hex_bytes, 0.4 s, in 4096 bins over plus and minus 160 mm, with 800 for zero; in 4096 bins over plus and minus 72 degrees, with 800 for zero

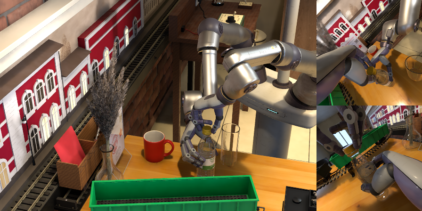R 154 981 1327, 57 47 -67, -77 0 -64, 48, tips 17 18 136, 25 80 138, 6 83 138, -15 84 134. L 150 867 1332, -1 100 0, 86 0 -52, 28, tips 17 -29 137, 24 -74 138, 6 -74 137, -11 -30 89. Camera 1834, -1 51 86, 100 1 0

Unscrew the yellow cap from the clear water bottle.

800800800800800800AFD7EF800801800800800800800800800800800800800800800800800C7C8077B77E97F68167F88008337FD800800800
